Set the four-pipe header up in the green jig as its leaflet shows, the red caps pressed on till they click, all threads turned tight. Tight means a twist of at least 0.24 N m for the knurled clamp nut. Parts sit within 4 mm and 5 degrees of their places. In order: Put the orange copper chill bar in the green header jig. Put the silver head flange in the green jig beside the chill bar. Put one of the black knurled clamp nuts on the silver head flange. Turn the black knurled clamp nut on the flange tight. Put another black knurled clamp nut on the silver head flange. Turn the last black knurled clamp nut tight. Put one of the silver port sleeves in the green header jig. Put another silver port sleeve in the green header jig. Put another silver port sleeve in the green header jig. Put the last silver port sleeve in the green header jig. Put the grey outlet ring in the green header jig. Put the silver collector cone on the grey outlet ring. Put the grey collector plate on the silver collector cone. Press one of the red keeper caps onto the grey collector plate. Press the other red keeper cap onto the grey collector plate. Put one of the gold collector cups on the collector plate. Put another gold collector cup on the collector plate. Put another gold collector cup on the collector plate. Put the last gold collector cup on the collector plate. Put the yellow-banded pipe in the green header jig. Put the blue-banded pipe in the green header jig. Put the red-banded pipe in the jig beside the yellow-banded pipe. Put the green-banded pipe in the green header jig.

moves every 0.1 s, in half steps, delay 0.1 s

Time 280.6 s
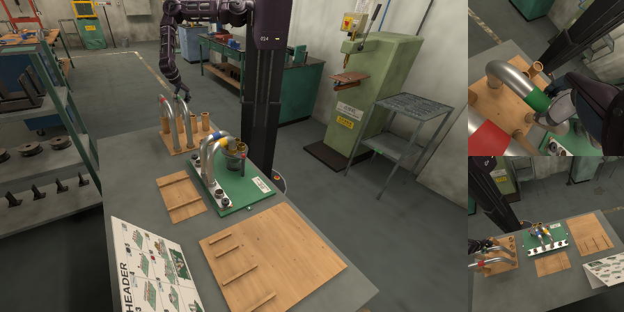C537 R424618540478596486581526553032t513515604i518559606m504559606r489558603l477563592e425517569

Rm500494500r500494500l500496500
Rt500505499i500497499m500499499l500492500
Rt501515498i499492499m500498499r500497499
Rt501524495i499489497m500497498r500496499
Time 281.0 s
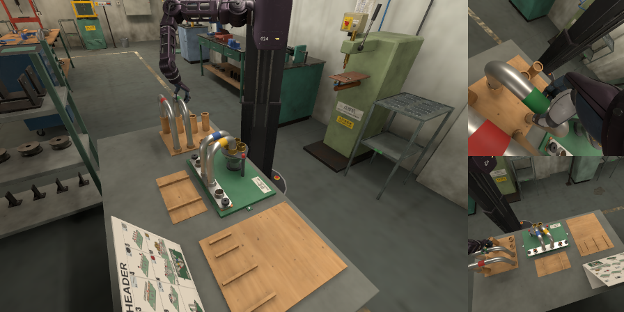C537 R424619540478597486581526553031t513514604i518557605m504557605r489555603l476555592e425517569

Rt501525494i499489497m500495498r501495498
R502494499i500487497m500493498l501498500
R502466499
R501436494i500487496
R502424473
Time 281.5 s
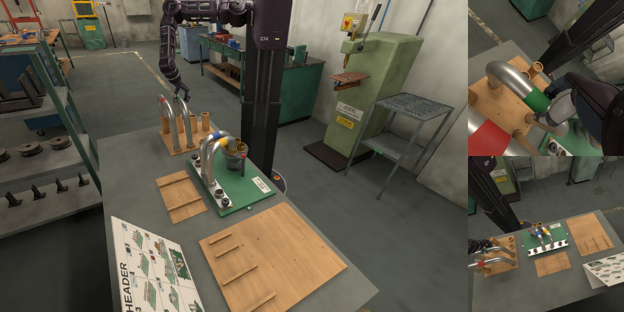C537 R424615540478597486581526553029t513516604i518557606m503557606r490555603l477552592e425514572

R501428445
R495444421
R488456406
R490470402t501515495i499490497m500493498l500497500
